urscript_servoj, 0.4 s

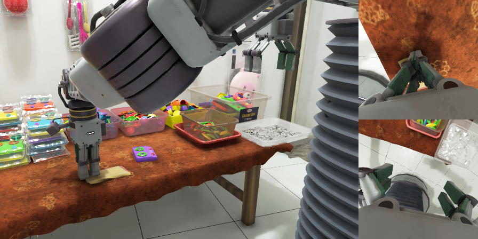R joints 74 28 -78 103 77 -97 73, 506 -21 630, 0 0 -100, 0 -100 0, 112. L joints 43 35 -41 52 51 -79 100, 656 443 378, 0 0 -100, 99 11 0, 0. Torso joints 32. Camera -24 567 724, 83 -48 -30, -50 -87 1
servoj([1.2896, 0.4844, -1.3662, 1.7939, 1.3398, -1.6922, 1.2703]) # right
rq_move(0) # right
servoj([0.7532, 0.6176, -0.7179, 0.9051, 0.8967, -1.3799, 1.7484]) # left
rq_move(255) # left
set_torso([0.032])

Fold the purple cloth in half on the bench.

servoj([1.2896, 0.4837, -1.3663, 1.7930, 1.3399, -1.6924, 1.2700]) # right
servoj([0.7257, 0.6410, -0.7119, 0.9507, 0.9013, -1.3870, 1.7647]) # left
rq_move(254) # left
